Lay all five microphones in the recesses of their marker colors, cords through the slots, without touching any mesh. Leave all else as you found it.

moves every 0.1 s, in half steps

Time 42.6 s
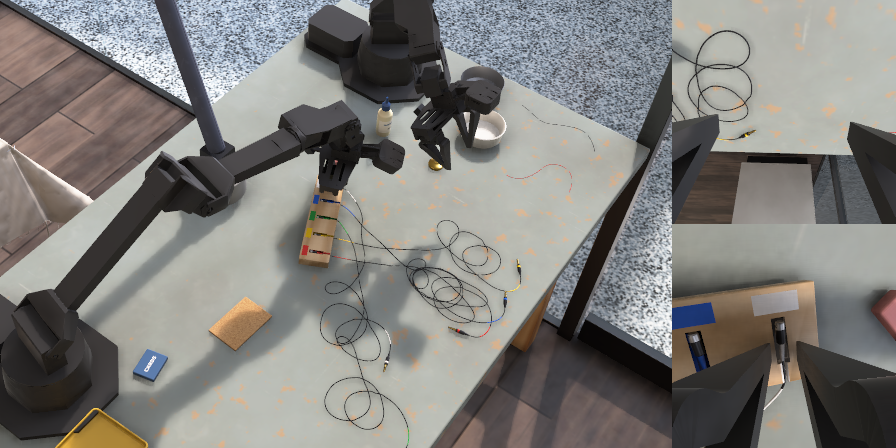C550 R518830549500598520517480597013 L572804544537589473557501582066

hold
hold
hold
hold
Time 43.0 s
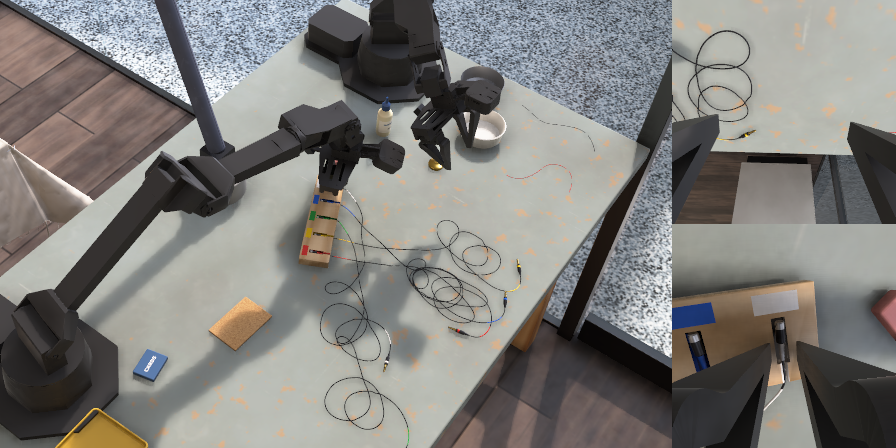C550 R518830549500598520517480597013 L572804544537589473557501582066

hold
hold
hold
hold
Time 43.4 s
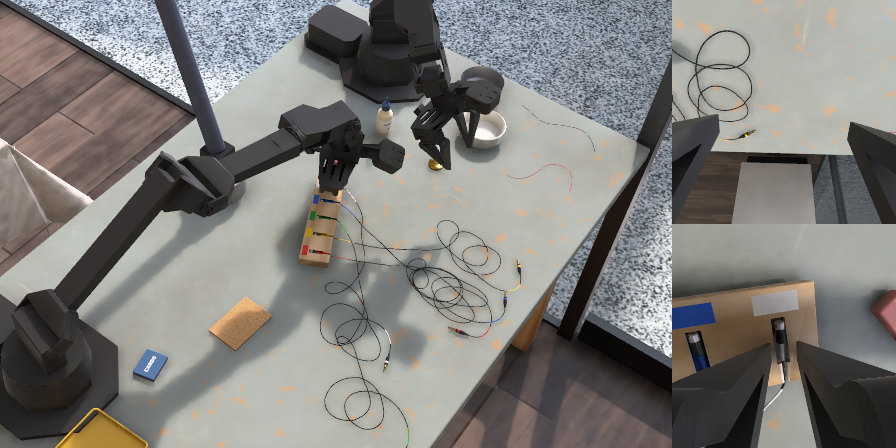C550 R518830549500598520517480597013 L572804544537589473557501582066

hold
hold
R510428502507500490500
R512402492
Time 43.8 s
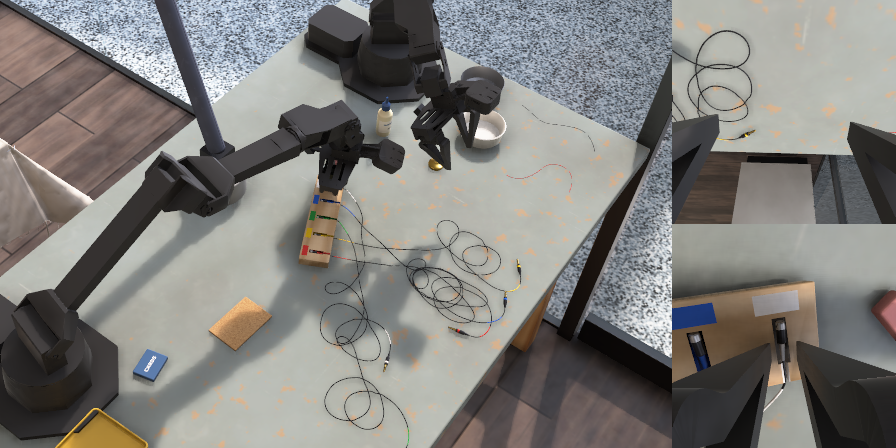C550 R518829549499598520517481597013 L572804544537589473557501582066

R505374478499498487500
R498356461491494486540
R494360443485494487540
R491374434484494490540
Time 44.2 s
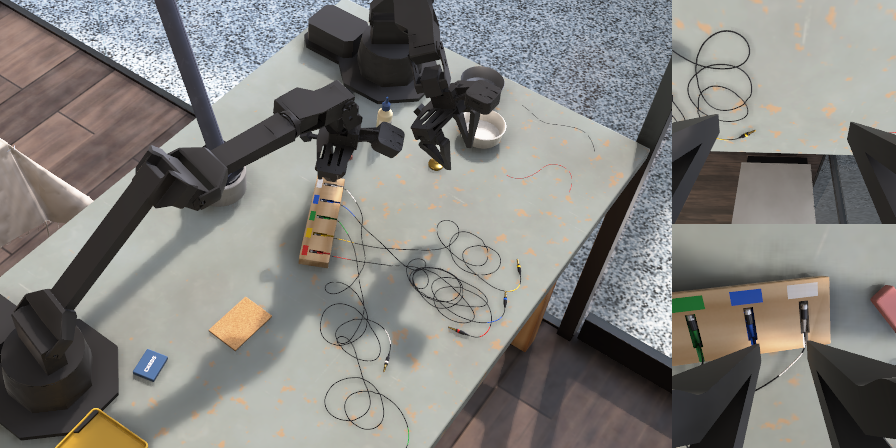C550 R517816543501599512514488598029 L572804544537589473557501582066

R491396434485496492540
R492414440488496492533
R496426453492498493500
R498436468497498493500
